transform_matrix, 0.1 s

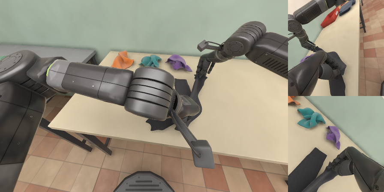R 623 -293 94, -2 0 -100, 100 -8 -2, 0, tips 13 40 124, 23 51 126, 3 52 126, -13 47 122, -28 49 109. L 353 -123 94, 3 -6 -100, -46 88 -7, 0, tips 14 -40 124, 21 -51 126, 5 -49 126, -13 -47 122, -28 -49 109. Base. Head 0 34. Camera 207 -2 398, 66 0 -75, 0 -100 0
right matrix: 0.079 0.997 -0.024 0.623 0.997 -0.079 -0.003 -0.293 -0.005 -0.024 -1.000 0.094; gripper: 0.000; thumb: 0.013 0.040 0.124; index: 0.023 0.051 0.126; middle: 0.003 0.052 0.126; ring: -0.013 0.047 0.122; little: -0.028 0.049 0.109
left matrix: -0.886 -0.462 0.030 0.353 -0.463 0.884 -0.064 -0.123 0.003 -0.071 -0.997 0.094; gripper: 0.000; thumb: 0.014 -0.040 0.124; index: 0.021 -0.051 0.126; middle: 0.005 -0.049 0.126; ring: -0.013 -0.047 0.122; little: -0.028 -0.049 0.109
base: 0.000 0.000 0.000
head: -0.001 0.601

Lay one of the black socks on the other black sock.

right matrix: 0.079 0.997 -0.022 0.633 0.997 -0.079 -0.002 -0.279 -0.004 -0.022 -1.000 0.079; thumb: 0.019 0.075 0.107; index: 0.018 0.031 0.116; middle: 0.005 0.041 0.120
left matrix: -0.886 -0.462 0.029 0.362 -0.463 0.884 -0.063 -0.108 0.003 -0.069 -0.998 0.079; thumb: 0.019 -0.074 0.106; index: 0.019 -0.029 0.115; middle: 0.005 -0.038 0.120
head: -0.002 0.601
